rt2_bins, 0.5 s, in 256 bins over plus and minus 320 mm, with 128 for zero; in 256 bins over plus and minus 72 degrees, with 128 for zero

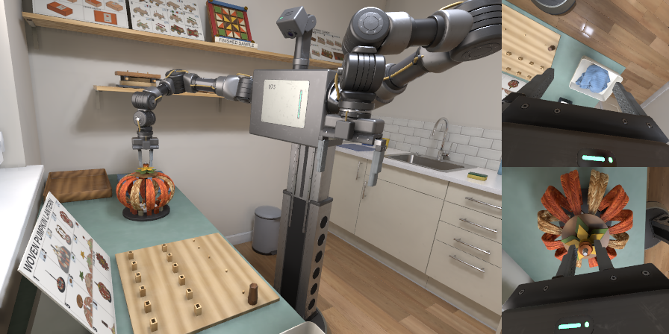R 433 -535 242, 0 0 -100, -94 33 0, 33. L 432 430 442, 0 0 -100, 0 100 0, 110. Base. Camera 1007 701 598, -69 -67 -25, -71 70 7

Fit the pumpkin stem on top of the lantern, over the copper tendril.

0 130 135 145 128 128 136 179 128 128 128 128 128 128 0 128 128 128
